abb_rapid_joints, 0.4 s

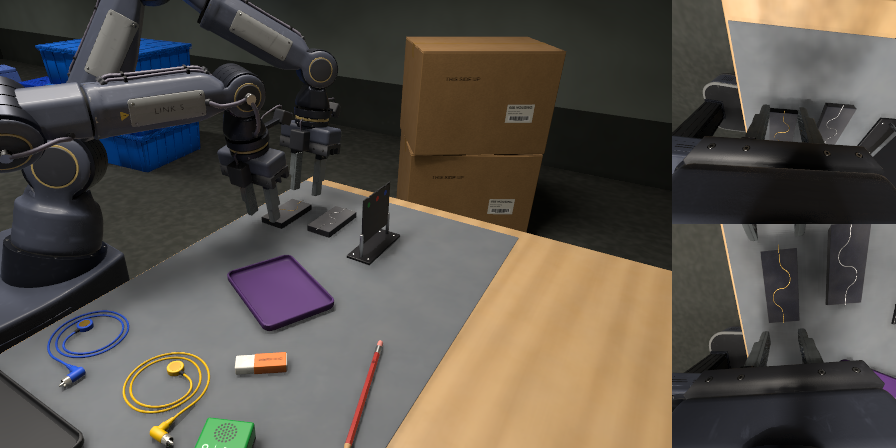R joints -61 85 22 25 -25 81 -24, 317 404 841, -2 18 -98, 100 10 0, 40. L joints 48 15 -5 90 -5 67 -136, 305 534 840, 1 -18 -98, 100 9 0, 40. Torso joints 382. Camera 899 -139 1240, -54 70 -48, 79 61 1
T_ROB_R: MoveAbsJ [-61.2,85.3,21.5,25.2,-24.9,81.0,-24.2], vmax, fine, tool0;
T_ROB_R: g_MoveTo 39.9;
T_ROB_L: MoveAbsJ [47.8,14.8,-4.7,89.9,-4.6,67.1,-135.7], vmax, fine, tool0;
T_ROB_L: g_MoveTo 40.4;
Set_torso [381.9];

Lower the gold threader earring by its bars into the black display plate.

T_ROB_R: MoveAbsJ [-61.1,86.7,21.2,25.8,-25.0,79.0,-24.0], vmax, fine, tool0;
T_ROB_R: g_MoveTo 9.9;
T_ROB_L: MoveAbsJ [47.9,15.7,-4.9,92.4,-4.7,63.0,-135.3], vmax, fine, tool0;
T_ROB_L: g_MoveTo 10.4;
